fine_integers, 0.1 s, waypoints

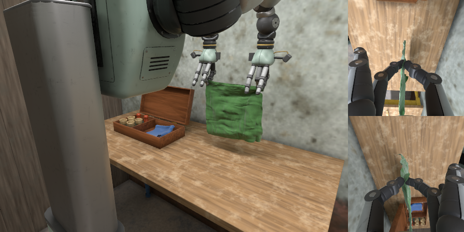R 575 -171 343, 0 0 -100, -100 1 0, 0, tips 0 -12 143, 23 87 142, 0 4 143, -23 77 145. L 581 75 344, 0 1 -100, 100 -1 0, 0, tips 0 5 144, 23 -84 143, 0 -7 149, -23 -89 140. Base. Camera -291 -475 520, 71 63 -32, 66 -75 -2
57543,-17139,34309,22110,-22293,-32,0,0,-1233,14318,2303,8672,14152,0,417,14269,-2303,7732,14514,58132,7476,34368,-22280,-22131,-128,0,0,469,14405,2303,-8412,14304,0,-668,14888,-2303,-8888,14014,0,0,0

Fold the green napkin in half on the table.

57540,-17139,34273,22130,-22335,44,0,0,472,13489,2303,8795,14022,0,-1615,13117,-2303,7813,14444,58096,7496,34393,-22303,-22170,47,0,0,-1524,13250,2303,-8976,13963,0,2931,12533,-2303,-8928,13975,4,-75,-4
